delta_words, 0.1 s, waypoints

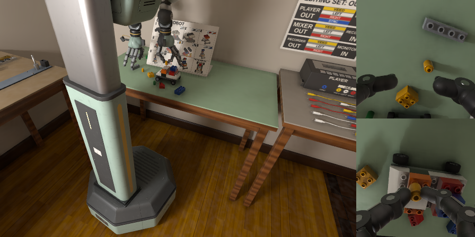R -38 452 1087, 6 100 0, 99 -5 -11, 9, tips 0 -14 144, 23 78 145, 0 12 146, -23 80 145. L -212 483 1130, 0 100 1, 36 -1 93, 36, tips 0 28 129, 23 -103 129, 0 -26 131, -23 -103 129. Base. Camera 1299, 4 63 78, 100 -7 0

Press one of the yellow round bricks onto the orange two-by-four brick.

R down 8 away 1 tipaway 0 close 9t500523488i500500500m500464478r500501500 L away 1 tipleft 1 open 1t500500501i500500500m500499500r500500500 B500500500
